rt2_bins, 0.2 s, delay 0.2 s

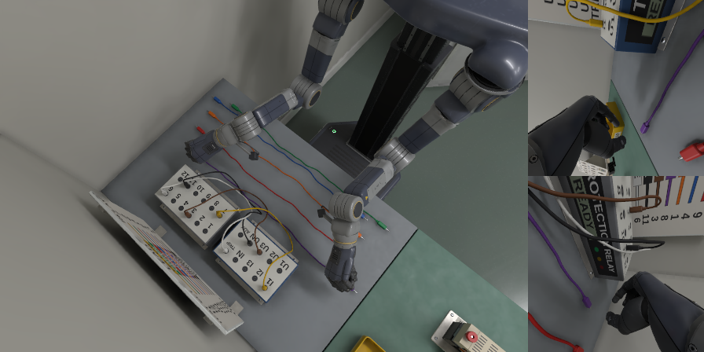R 613 -325 74, 2 -72 -70, 100 4 0, 9, tips 15 30 124, 15 63 125, 7 44 74, -10 40 66, -21 39 59. L 606 294 74, 1 72 -70, -100 1 0, 9, tips 15 -30 124, 15 -64 125, 7 -44 74, -10 -41 66, -21 -39 60. Base. Camera 765 182 1082, -22 -26 -94, -68 73 -5

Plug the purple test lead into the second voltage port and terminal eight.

0 128 128 124 128 128 128 231 128 128 128 128 128 128 128 128 128 128 128 128 128 128 128 128 128 124 128 128 128 231 128 128 128 128 128 128 128 128 128 128 128 128 128 128 128 128 128 128
